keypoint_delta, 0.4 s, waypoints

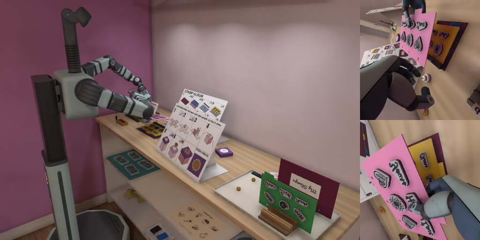R -197 578 1669, 55 14 82, 6 98 -20, 3, tips 13 30 105, 18 46 105, 3 46 105, -10 44 102. L -234 562 1868, 26 95 18, -51 -2 86, 15, tips 14 -20 90, 14 -59 92, 5 -36 62, -9 -34 55. Base. Camera 690, 0 34 94, 100 0 0

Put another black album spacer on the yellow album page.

R496533503509506493507498495t500531484i497481490m500495498r501495497 L501500498496500505502500498t500501500i499500500m500499499r500500499 B500500500
